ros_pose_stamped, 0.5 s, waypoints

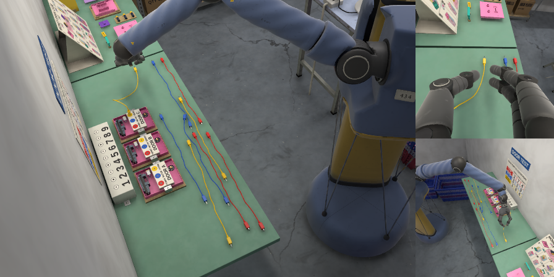R -190 -1193 154, -60 -23 -77, -44 90 8, 20, tips 0 -22 176, 15 20 178, -15 20 178. Base. Camera 1211 -521 1375, -61 -15 -78, -14 99 -8
pose: {position: {x: -0.1895, y: -1.1928, z: 0.1543}, orientation: {x: 0.223, y: -0.913, z: 0.041, w: 0.340}}
gripper: {position: 0.0196}
thumb: {thumb_x: 0.0000, thumb_y: -0.0220, thumb_z: 0.1763}
index: {index_x: 0.0152, index_y: 0.0199, index_z: 0.1779}
middle: {middle_x: -0.0152, middle_y: 0.0205, middle_z: 0.1780}
base: {forward: 0.0000, left: 0.0000, turn_left: 0.000}

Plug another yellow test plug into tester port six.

pose: {position: {x: -0.2617, y: -1.2214, z: 0.0906}, orientation: {x: 0.395, y: -0.745, z: 0.015, w: 0.538}}
gripper: {position: 0.0199}
thumb: {thumb_x: 0.0000, thumb_y: -0.0213, thumb_z: 0.1764}
index: {index_x: 0.0152, index_y: 0.0202, index_z: 0.1780}
middle: {middle_x: -0.0152, middle_y: 0.0203, middle_z: 0.1780}
